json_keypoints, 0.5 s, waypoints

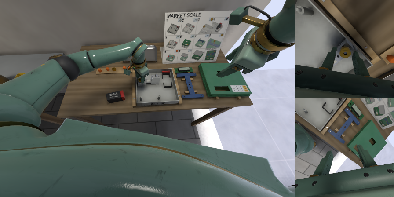R 425 -209 310, 34 0 -94, 88 -34 32, 62. L 495 129 66, 0 1 -100, 68 74 1, 40. Base. Camera 123 12 566, 44 8 -90, 19 -98 0
{"right": {"points": [384.5, -209.7, 422.5, 389.3, -195.4, 296.6, 461.5, -223.4, 322.7]}, "left": {"points": [495.1, 128.4, 186.2, 515.7, 151.7, 66.4, 474.9, 107.3, 66.0]}, "base": [0.0, 0.0, 0.000]}

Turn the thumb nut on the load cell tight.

{"right": {"points": [384.7, -210.1, 422.8, 389.0, -195.3, 297.0, 461.3, -223.4, 322.7]}, "left": {"points": [494.1, 128.4, 186.0, 508.3, 142.9, 66.2, 480.8, 116.1, 65.8]}, "base": [-0.1, 0.3, -0.001]}
